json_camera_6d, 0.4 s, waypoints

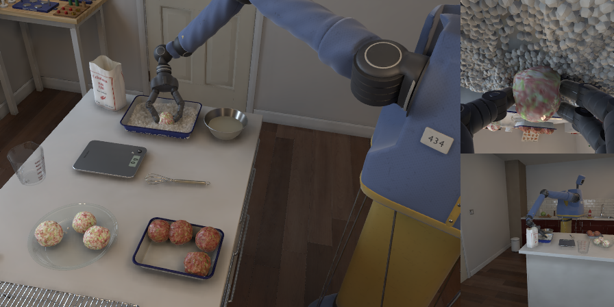R -254 -143 1673, 7 99 -15, 98 -4 17, 49, tips 0 -36 176, 15 35 177, -15 36 178. Base. Camera 1890, 6 -78 -62
{"arm": {"position": [-0.254, -0.143, 1.673], "rotation": [-0.163, 0.157, 0.974, 0.984, -0.043, 0.172], "gripper": 0.049, "thumb": [0.000, -0.036, 0.176], "index": [0.015, 0.035, 0.177], "middle": [-0.015, 0.036, 0.178]}, "base": [0.000, 0.000, 0.000]}

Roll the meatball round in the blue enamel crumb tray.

{"arm": {"position": [-0.256, -0.141, 1.672], "rotation": [-0.158, 0.155, 0.975, 0.985, -0.039, 0.166], "gripper": 0.034, "thumb": [0.000, -0.032, 0.176], "index": [0.015, 0.033, 0.177], "middle": [-0.015, 0.035, 0.177]}, "base": [0.000, 0.000, 0.000]}
